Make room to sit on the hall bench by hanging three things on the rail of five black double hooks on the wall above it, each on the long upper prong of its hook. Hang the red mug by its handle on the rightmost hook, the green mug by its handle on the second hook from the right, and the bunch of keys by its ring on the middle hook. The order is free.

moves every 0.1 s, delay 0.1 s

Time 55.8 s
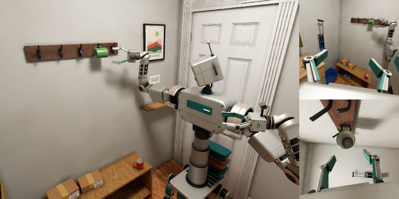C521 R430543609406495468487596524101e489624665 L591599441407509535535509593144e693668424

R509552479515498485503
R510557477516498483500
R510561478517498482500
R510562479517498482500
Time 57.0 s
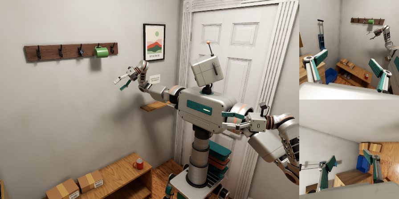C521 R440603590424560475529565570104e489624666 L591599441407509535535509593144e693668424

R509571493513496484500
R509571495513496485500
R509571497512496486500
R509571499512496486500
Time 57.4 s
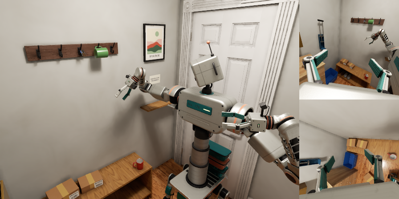C521 R442627588438576483536547580111e491626667 L591599441407509535535509593144e693668424

R509571500511496487500
R509571501510495487504
R509570503509495488500
R509570504509495489505
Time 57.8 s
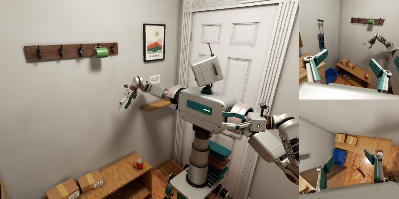C521 R445651587451587491538531587111e492627669 L591599441407509535535509593144e693668424

R510569506509495490500
R510570507508496491500
R510569509507496492500
R511569510507496493500
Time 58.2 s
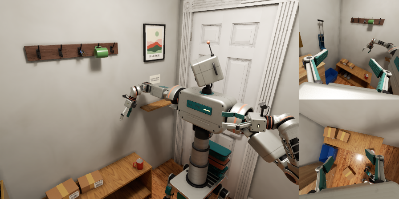C521 R448674589462593498536517592116e494628671 L591599441407509535535509593144e693668424

R511569511506495493500
R512569511506495494503
R512568513505495494500
R513568514505495495500
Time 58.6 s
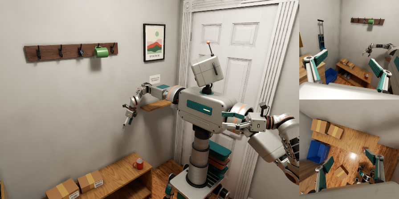C521 R452697592470595504532507594116e494630671 L591599441407509535535509593144e693668424

R514567515504495496500
R514567515504496497500
R515567516503496498500
R516566517503496498500
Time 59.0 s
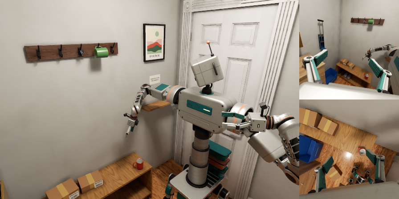C521 R456720597475596507527500596119e493633670 L591599441407509535535509593144e693668424

R517566518502496499500
R517565518502495499500
R518565518501495500500
R519565518501495501500
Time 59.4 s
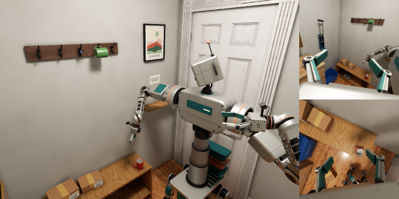C521 R461742603476597510523496597119e493639669 L592599441407509535535509593144e693668424

R520565519501496502500e498522494
R522564520500496502500
R522563520500496502500
R524563520499496503500
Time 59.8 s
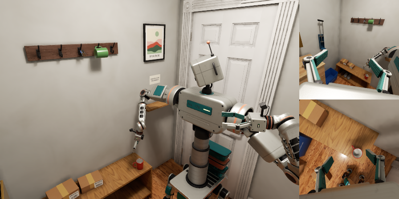C521 R468764609474596509518495598119e492647667 L591599441407509535535509593144e693668424

R525562520499496503500
R526561520498496504500
R525559520498496504500
R524554518498496504500
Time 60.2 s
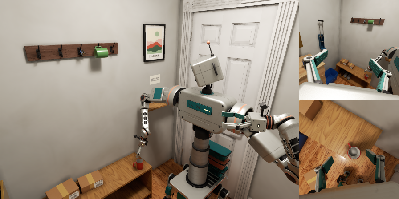C521 R476785615471595508514496599119e493658664 L591599441407509535535509593144e693668424

R520544515498497504500
R516532511
R509518507499499502500
R504508503
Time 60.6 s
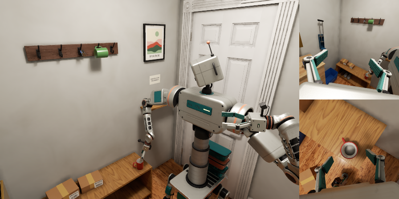C521 R483801621467594504510499599119e497668662 L591599441407509535535509593144e693668424

hold
hold
hold
R496509499
R492518498
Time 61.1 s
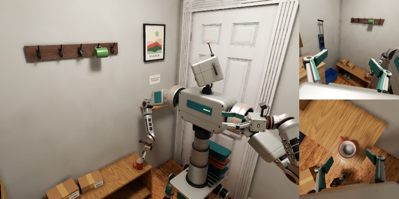C521 R484803622466594504510499600119e498669662 L591599441407509535535509593144e693668424

R488527498499500500500
R486532499
R486534499
R487533500
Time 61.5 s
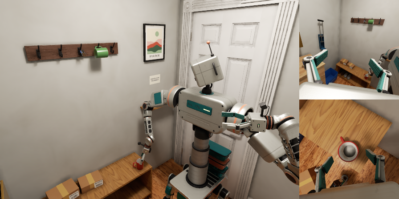C521 R480811621466594503510500600119e499675659 L591599441407509535535509593144e693668424

R489529500
R491524501
R495516501
hold
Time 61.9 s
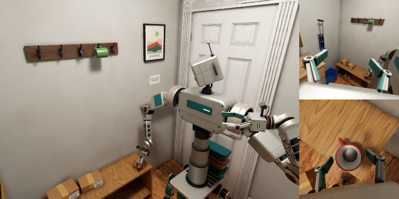C521 R476821621466594503510500600119e500682653 L591599441407509535535509593144e693668424

hold
hold
hold
R499500500500500500460
R500500500500500500460
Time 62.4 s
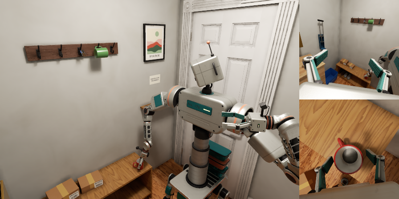C521 R476823621466594503509500600119e501684652 L591599441407509535535509593144e693668424

R500500500500500500460
R500500500500500500460
R500500500500500500460
R500500500500500500490
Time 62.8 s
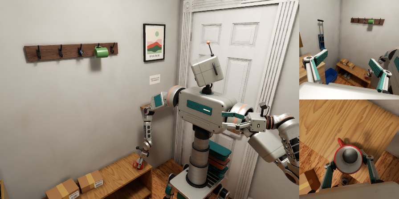C521 R476823621466594503509500600077e501684652 L591599441407509535535509593144e693668424

R500500500500500500490
R500500500500500500490
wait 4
R500492500e494493502
R500483500
R499470500
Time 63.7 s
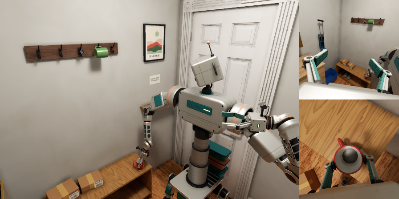C521 R476822621466594503509500600077e500684652 L591599441407509535535509593144e693668424

R499463500
R500464500
R500471500
R500482500
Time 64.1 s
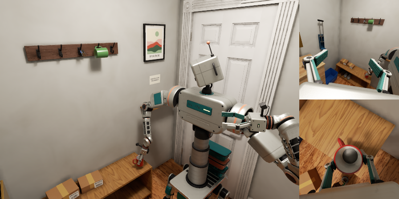C521 R476811621466594503510500600077e497675657 L591599441407509535535509593144e693668424

hold
hold
hold
hold
R497490496502501499500
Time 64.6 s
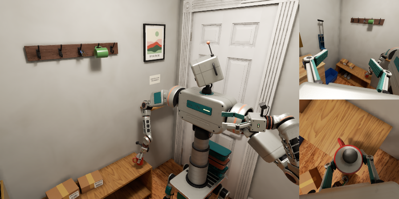C521 R476808621466594503510500600077e496672659 L591599441407509535535509593144e693668424

R493480492504503498500
R487465486507504497500
R484454482509506496500
R483444478510506495500
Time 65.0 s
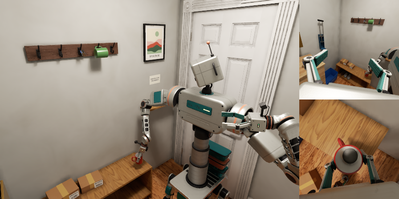C521 R473801618468594509513495599077e494669659 L591599441407509535535509593144e693668424

R483439476509506494500
R483436476509506494500
R484435476508505495500
R485434476507505496500
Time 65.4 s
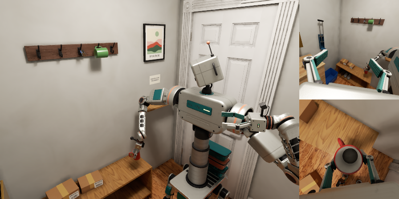C521 R467781611475595521519484597077e490661658 L591599441407509535535509593144e693668424

R486434476505505496500
R487433477504505497500
R488433478503504497500
R489432479502503498500
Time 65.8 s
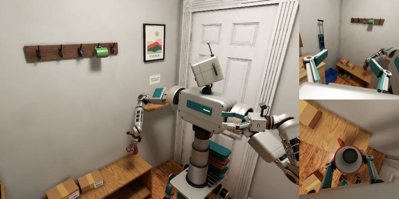C521 R462759603481594527524478595077e486655657 L591599441407509535535509593144e693668424

R491432479501503499500
R492431480499503500500
R492431481498503501500
R493431482497503501500
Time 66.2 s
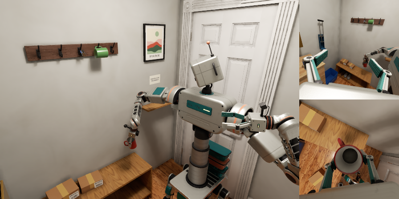C521 R459737596483595528527478594077e485649657 L591599441407509535535509593144e693668424

R494431483496503501500
R495430484495503502500
R496430485494502503500
R497430486493502504500
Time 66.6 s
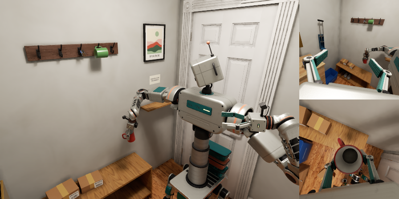C521 R458714591482596523530483594077e484642658 L591599441407509535535509593144e693668424

R497430487492502504500
R498429488491502505500
R498429490490502506500
R499429492490502506500
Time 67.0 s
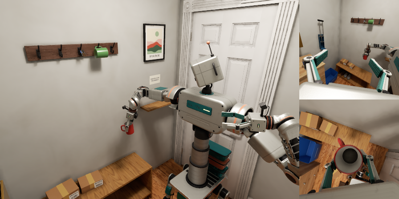C521 R457691586477596514533494594077e485636660 L591599441407509535535509593144e693668424

R499429493489503507500
R499429494488503507500
R499428496487503508500
R499428498487502509500
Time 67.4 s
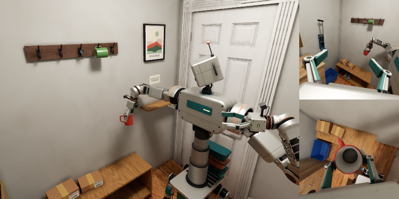C521 R456667584470595502535509593077e486630662 L591599441407509535535509593144e693668424

R499428500486502510500
R499429501486503510500
R499429503486503511500
R499429505485503511500
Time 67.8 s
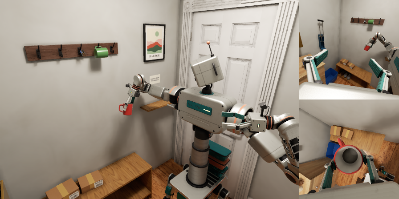C521 R456644584459591488536528589077e488626664 L591599441407509535535509593144e693668424

R498428507485503512500
R497428509485503513500
R497429510485504513500e503489502
R496430512485504514500
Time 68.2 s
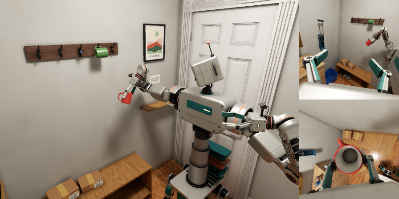C521 R455620586447581475533547582077e489623665 L591599441407509535535509593144e693668424

R496429514485504514500
R495430517485504515500
R494430519485504516500
R493431521485504516500
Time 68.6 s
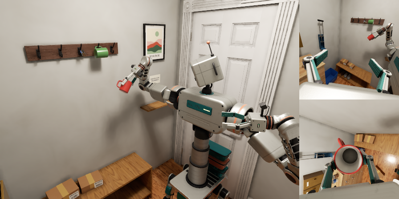C521 R454597591434566465528565571077e490620665 L591599441407509535535509593144e693668424

R492431522485505517500
R492432524485505517500
R491433526486505517500
R490434528486505518500
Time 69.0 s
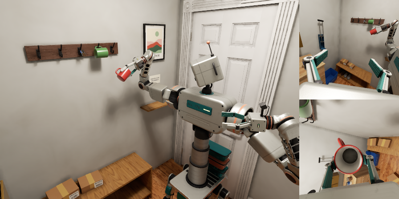C521 R451574599421546460518580557077e489617664 L591599441407509535535509593144e693668424

R488434530487505518500
R487435531487505519500
R487436532488505519500
R486438534489505520500
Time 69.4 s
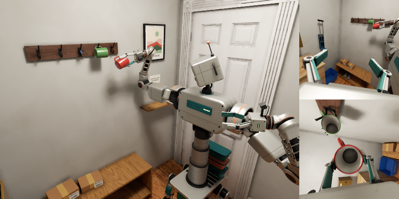C521 R447552608412524459503590544077e487615662 L591599441407509535535509593144e693668424

R485439535489505520500
R484441536490505519500
R485446534491505518500
R488457528493504515500
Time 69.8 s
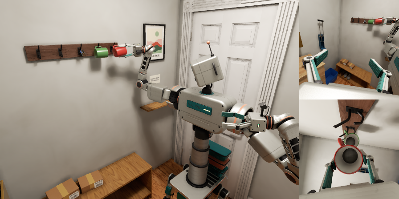C521 R442532620408500462486593534077e484614657 L591599441407509535535509593144e693668424

R491468520494504512500
R495481512
hold
hold
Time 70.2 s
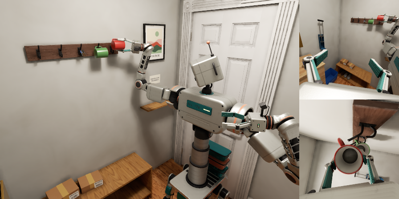C521 R439522627407486466476593529077e482613653 L591599441407509535535509593144e693668424

hold
hold
R497506502
R494512505500500501500
R492516508e507519516
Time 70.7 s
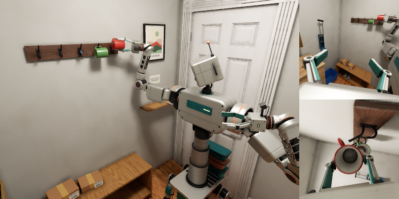C521 R438522627407486466475592529077e482614653 L591599441407509535535509593144e693668424

R491517510e508521517
R492517509
R492517509
R493517509
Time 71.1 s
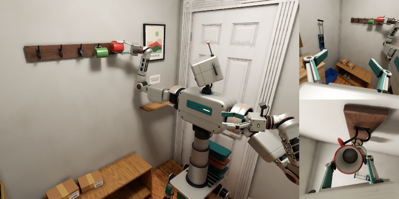C521 R435528630407485466474592529077e484621659 L591599441407509535535509593144e693668424

R494516508e503516506 L500500500
R495514506e499513500
R496512504
R497511504501500500500
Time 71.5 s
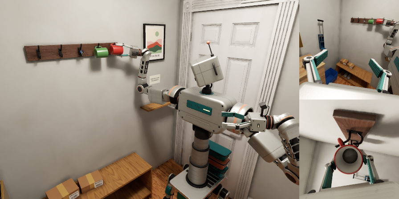C521 R433533633407485466474592529077e486627662 L591599441407509535535509593144e693668424

R497510504
hold
hold
hold
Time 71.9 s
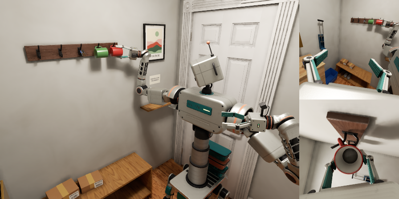C521 R432537634407485466474592529077e484630659 L591599441407509535535509593144e693668424

hold
hold
R501501500499500500524
hold
hold
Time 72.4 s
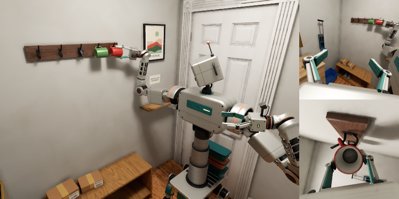C521 R432537634407485466474592530077e484630659 L591599441407509535535509593144e693668424

R500500500500500499500
hold
hold
R501500500
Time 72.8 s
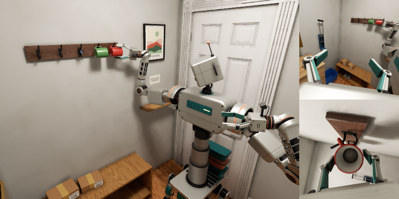C521 R432537634407485466475592529101e484630659 L591599441407509535535509593144e693668424

R509501503
R518503507
R530506510
R539509508
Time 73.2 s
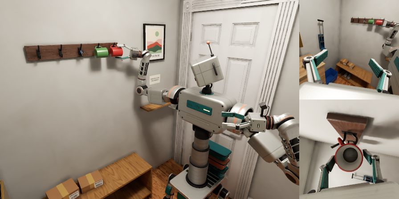C521 R435537635407485466475592529101e484630660 L591599441407509535535509593144e693668424

R545515498
R547520485
R546524476
R542524472
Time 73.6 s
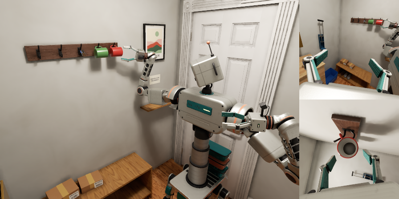C521 R449542635407485466474592529101e485633661 L591599441407509535535509593144e693668424

R534521475
R525516481
R514509489
hold
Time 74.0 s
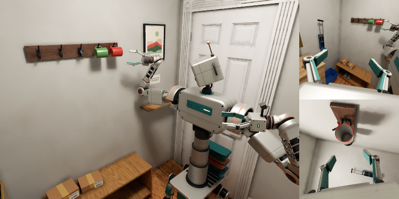C521 R461549626407485466474592529101e487634662 L591599441407509535535509593144e693668424

R502502498
hold
hold
hold
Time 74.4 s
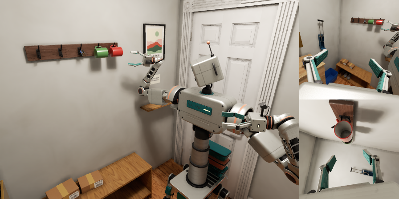C521 R463550625407485466475592529101e487634663 L591599441407509535535509593144e693668424

hold
hold
hold
hold
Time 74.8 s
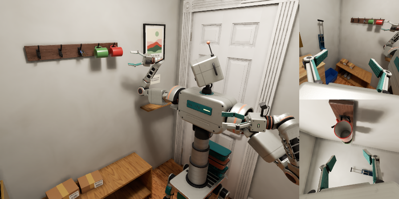C521 R463550625407486466475592529101e487634663 L591599441407509535535509593144e693668424

hold
hold
hold
hold
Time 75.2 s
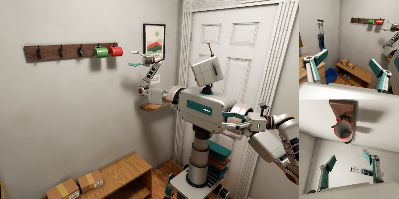C521 R463550625407486466475592529101e487634663 L591599441407509535535509593144e693668424

done
